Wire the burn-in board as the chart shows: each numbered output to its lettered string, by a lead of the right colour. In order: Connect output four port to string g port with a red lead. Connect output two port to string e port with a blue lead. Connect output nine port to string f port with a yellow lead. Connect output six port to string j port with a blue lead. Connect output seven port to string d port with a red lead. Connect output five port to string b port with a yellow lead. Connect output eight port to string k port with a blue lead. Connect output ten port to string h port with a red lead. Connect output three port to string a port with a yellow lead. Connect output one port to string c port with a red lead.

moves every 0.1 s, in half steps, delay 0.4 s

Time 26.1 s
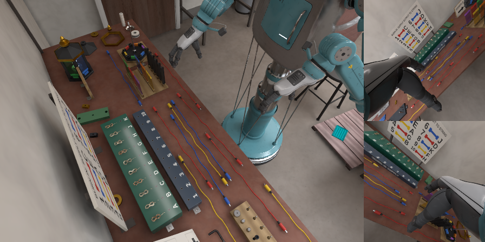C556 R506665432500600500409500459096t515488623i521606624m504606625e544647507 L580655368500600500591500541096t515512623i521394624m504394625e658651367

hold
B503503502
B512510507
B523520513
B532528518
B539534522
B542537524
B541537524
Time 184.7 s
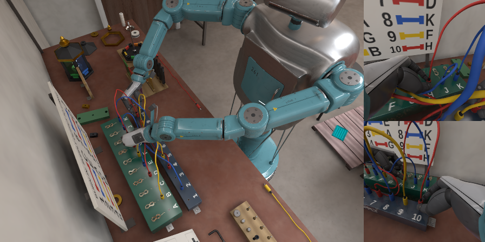C556 R450711399526578443412494452001t515535624i516557626m507545563e492647495 L447704366462575554582501557000t516465625i517443625m507456563e557658352

R500516503t500522491i504476489 L504518499t502475490i504523489
R500520503t501523491i505475488 L504522499i504524489
R500524503 L503526500t502475490
R500526503t500522491 L503528500
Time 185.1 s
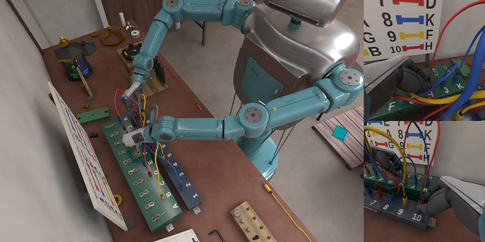C556 R450711399526578443412494452001t516535624i516557626m507545563e492647495 L447704366462575554582502557000t516465625i517443625m507456563e557658352

R500530503 L501528501
L501528501
hold
hold
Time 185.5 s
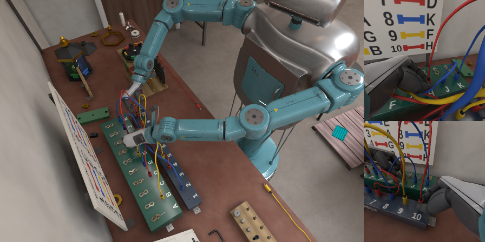C556 R450712400525578442412493452000t516535624i516556626m507545563e492648495 L447705366461575554582502557000t517464624i516443625m507456563e558659351

hold
hold
hold
R501514501t498521492i504478490 L501514501m500499500
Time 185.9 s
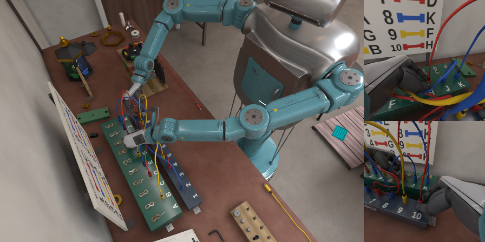C556 R450713400525578442412493452001t516535624i516556625m507545563e492649495 L447706366461575554582502557000t517464624i516443625m507456562e558660352

R500506503t499510497i502490496 L501506501t501479492i504520492m500500502
R500500503t500499500i499500500 L503502500t499492497i501507497m500503504
R498494504i499501500 L503496497t498504499i499496499m499501506
R494486511501500499500t500498500i499501500 L508490491t498507500i499493500m499500510
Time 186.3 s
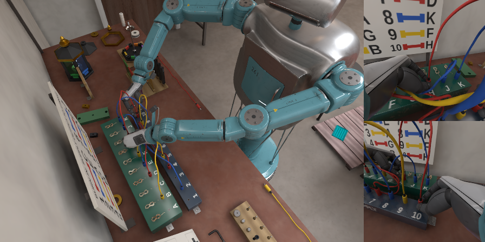C556 R450713400525578442412493452001t516535624i516556625m507545563e492649495 L447706366461575554582502557000t517464624i516443625m507456562e558660352

R490476519500500497500t500498500i500501500 L511480482499500501500t499507500i499493500m499499509
R494462527501500499500t500496500i500505500m500500501 L521460473494500505500t499506500m500499507e521468433
R502452533503500503500i499506499m500498504 L529440466490500509500t500504500i500499500m500499504e532452415
R521454532505500509500t499498500m500497506 L537430467483500517500t500501500
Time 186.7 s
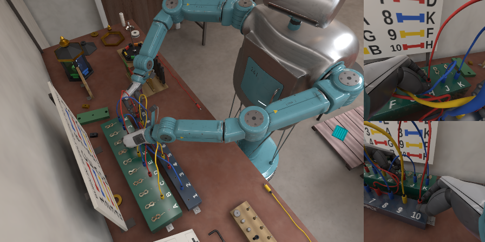C556 R449712400526578444412495452003t516534624i516558626m507545563e492648496 L448705366462575554582501557002t516466624i516441625m506457567e558659350

R539468529506500513500m500500505 L540424475477500523500m500500501
R546476521506500516500i500501500m500500503 L539420484473500524500m500500498
R546480515506502516500m500500502 L538414488469498522500t500499500
R541480509509502516500m499500502 L537410496468496518500
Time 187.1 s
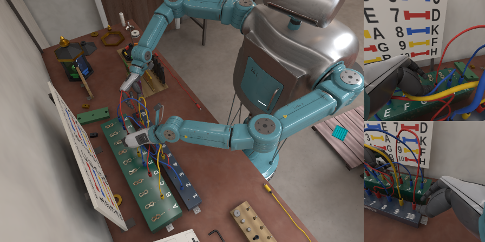C556 R449704406525579445412494452008t516530624i515563625m507544565e494645502 L452695359458577549582509557012t515473624i515435625m506456576e562653337

R535482506512502513500m499500502 L541406504467494514500t500499500e521452476
R534482502512502511500m500500502 L553414514467490505500e518438484
R533482500512502511500m500500502 L566430526472488496500e512438492
R530482500512502511500m500500502 L580458536478488485500e507442499
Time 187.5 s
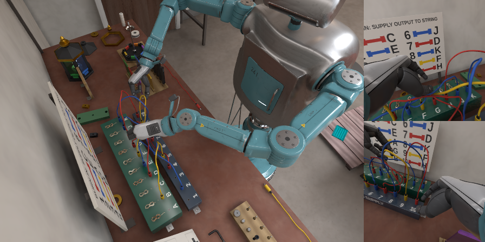C556 R458699411515584448413487453009t515530624i515565625m507543570e498641511 L460678355444577531577535553011t515472624i516436625m506456575e571647323

R527484500511502509500m500500502 L588484539485486474500e504442507
R523486501509502508500m500500502 L594502539488488468500
R521488503508502506500 L597516534489490464500
R515490505508502503500 L597530515489492464500
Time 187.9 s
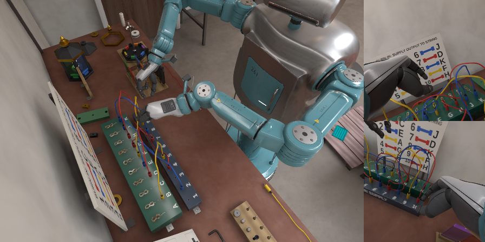C556 R465695412506590456413483453009t515530624i515565625m506543572e500640514 L473660358441580510573547550010t515471624i516436625m506456575e575635319

R509486508507500505500 L594536497489492464500e513478494
R506486510505500503500 L589540477488494468500e521484487
R504486513504500502500 L586542464488494471500e528492478
R498488513504500502500 L579546451487496474500e536500471
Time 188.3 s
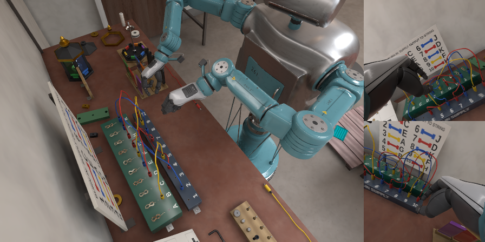C556 R469692413500592462414481453009t515530624i515565625m506543574e500639514 L493662365459591498577536552010t515471624i516436625m506456575e576626320

R495490515 L574548442486498475500
R493488517503500500500 L570550437487498477500
R492488518 L566548436487498479500
R491488516503500500500 L566548436487498479500
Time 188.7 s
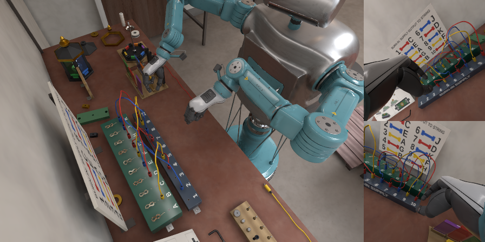C556 R470689415498594465414481453009t515530624i515565625m506543574e501638516 L513670359478597488581525554010t515471624i516436625m506456575e581623317

R492486518 L566550436487500479500e553514469
R490486519501500501500 L566550436487500482500e555512472
R490486522503500500500 L566550439487500482500e554514476
R490484522503498500500 L566552441488500481500
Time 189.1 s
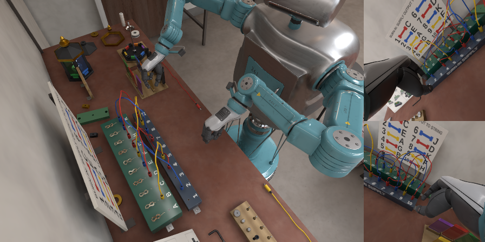C556 R469686419498594467414481452009t515530624i515565625m506543574e503637518 L528680345493597479583518552010t515471624i516436625m506456575e591626309

R489484523504498502500 L567556443490500482500
R486480529 L567560443490500482500
R482474534504500502500 L565562447490500482500
R479466548506500500500 L565564450490500482500
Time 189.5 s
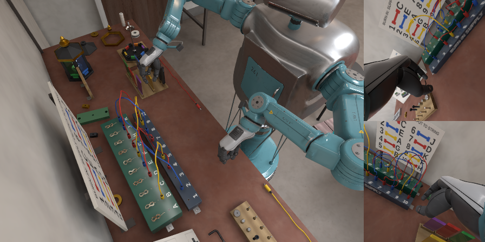C556 R467683423497595469414482452009t515530624i515565625m506543574e505637521 L543690332506595470585511551010t515471624i516436625m506456575e603629303

R473456559507500502500 L562560455488500487500e546524491
R468452569507498502500 L550552466489500491500
R468450569507498502500 L537540478490500495500
R474458558507498502500 L525530486e523528498
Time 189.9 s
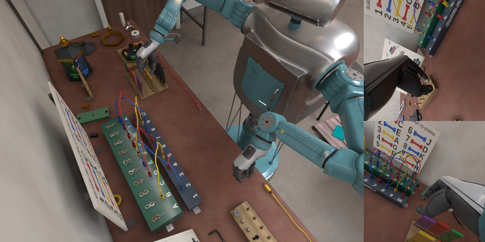C556 R463678430497596471415482451009t515530624i515565625m506543574e508637525 L558703320518591463586504550010t515471624i516436625m506456575e616636298

R483470542 L518520490496500498500e518526500
R490484522504500502500 L509510492e513514499
hold
hold
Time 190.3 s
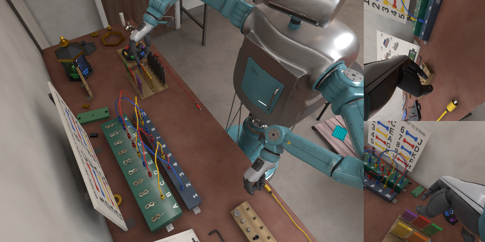C556 R457668444496597476416483449009t515530624i515565625m506543574e514638531 L568713313523587456587502550010t515471624i516436625m506456575e624641297

hold
B495500500
B483500500
B470500500
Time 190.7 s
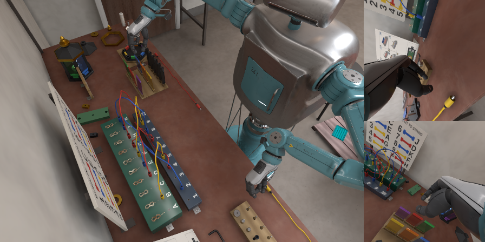C556 R455665449495597478416484448009t515530624i515565625m506543574e516638532 L570715312524586455587502550010t515471624i516436625m506456575e627644297

B465500500
B470500500
B484500500
hold
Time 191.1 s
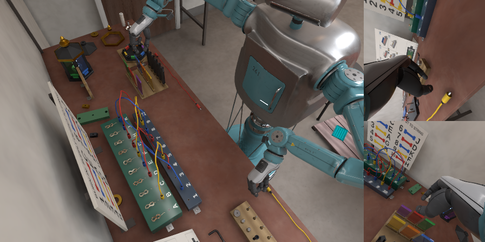C556 R458666451495598478416485448009t515530624i515565625m506543574e518638534 L573716314524586455587502550010t515471624i516436625m506456575e629644299

hold
hold
hold
hold
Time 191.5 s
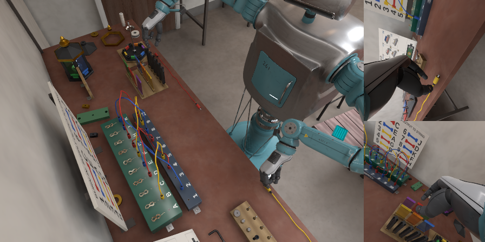C556 R469665457495597478416484449009t515530624i515565625m506543574e529638541 L584715320523586455587503550010t515471624i516436625m506456575e640644305

hold
L500512500
L501524501500498503500
L501528501
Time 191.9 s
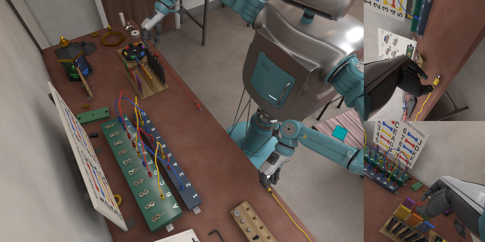C556 R468665457495597478416484448009t515530624i515565625m506543574e528638540 L583715320524586455587502550010t515471624i516436625m506456575e640644305

L500524500
L500520500e503518500
L500516500e508522500
L501512499e504514502
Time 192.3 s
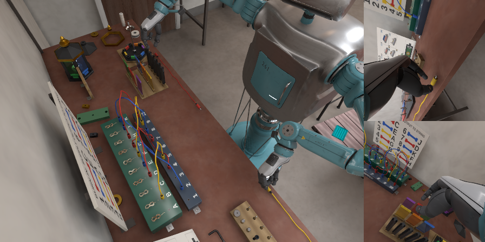C556 R468665457495597478416484448009t515530624i515565625m506543574e528638540 L583718320523586455586503551010t515471624i516436625m506456575e639646305

L501508499
L500504500
hold
hold
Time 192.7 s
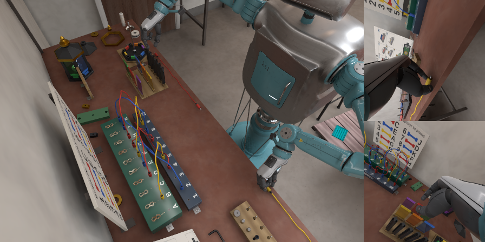C556 R468665457495597478416484448009t515530624i515565625m506543574e528638540 L583722320523586455586503551010t515471624i516436625m506456575e639650305

Lt500496500i500504500
hold
Lt500501500i500504500
Lt500501500i501506500
Li501506500
Li501507500
Li501508499
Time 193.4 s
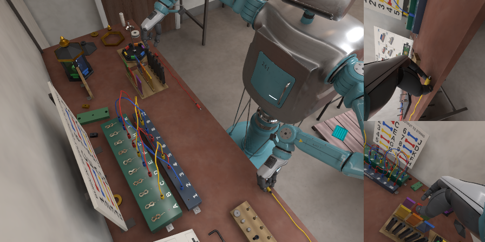C556 R468665457495597478416484448009t515530624i515565625m506543574e528638540 L583723320523586455586504551010t515471625i515437626m506456575e639650305

Li501509499
Lt500496499i501507498
Lt501491498i502510497m500500498
Lt501487497i502512495m500500497
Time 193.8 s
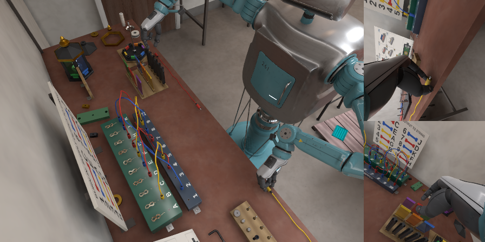C556 R468665457495597478416484448009t515530624i515565625m506543574e528638540 L582723320522586455586504551009t515472625i515439627m506456575e639650305

Lm500500497
Lm500500497
Li501508497m500500497
Lm500500497
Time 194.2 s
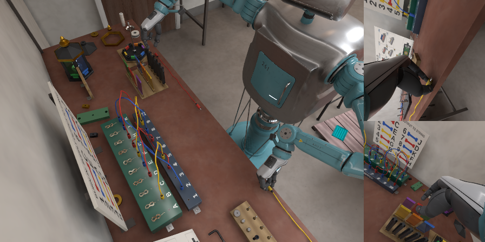C556 R468665457495597478416484448009t515530624i515565625m506543574e528638540 L583723320523586455586504551006t515471624i516446626m506456574e639650305

hold
Lm500500497
L499494501t502487496i502510496m500500497
L495478507t502486496i502511496m500500497
L485462522t501489497i501509497m500500497
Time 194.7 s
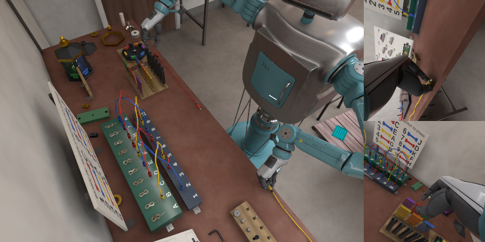C556 R468665457495597478416484448009t515530624i515565625m506543574e528638540 L583723320523586455586504551004t515470625i516447625m506456569e639650305

L469456544t501493498i501506498m500500497
L454468560501500501500t501495499i501505498m500500499e413496511
L444486569i501506498m500500501e395506521
L439498573505498503500e398516530
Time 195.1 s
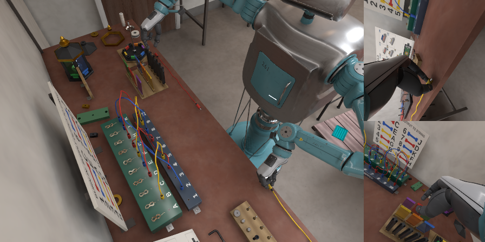C556 R468665456495597478416484448009t515530624i515565625m506543574e528638540 L582720321523587455586503551003t515469624i517447625m506456566e639649305

L439502576511498506500t501493498e412518533
L440502574514500509500t501492498i501507498e424516532
L439500573515502511500t501491498i502509497m500500499e434516534
L439498573516502509500t501490497i502510496e443516535
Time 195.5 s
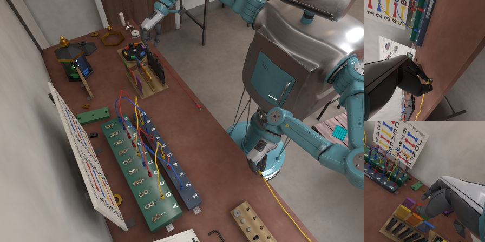C556 R468665456495597478416484448009t515530624i515565625m506543574e528638540 L572714334522587456586504551004t515470624i516446625m506456564e622649308

L439496573518500511500t501489497i502511496m500499498e448514535
L439496573519500512500t501487497i501512496e451516538
L438498572519502512500t501488497e455514537
L435498569519502512500i502512495e457514541
